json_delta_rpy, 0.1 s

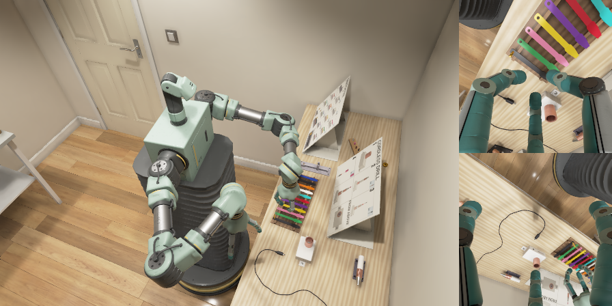R 344 -304 1065, 0 0 -100, 0 100 0, 142, tips 0 -82 147, 71 41 147, -71 41 147. L 484 -38 931, 0 0 -100, 48 88 0, 31, tips 0 25 147, 20 -11 147, -20 -12 147. Base. Camera 560 -822 2101, -26 63 -73, 95 30 -8

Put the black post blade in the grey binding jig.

{"left": {"position": {"x": -1.4, "y": -6.2, "z": -7.6}, "rotation": {"roll": 0.2, "pitch": 0.1, "yaw": 4.2}, "grip": 0.06, "thumb": {"thumb_x": 0.0, "thumb_y": -3.2, "thumb_z": 0.4}, "index": {"index_x": 2.2, "index_y": -1.3, "index_z": 0.4}, "middle": {"middle_x": -1.5, "middle_y": -1.2, "middle_z": 0.9}}}
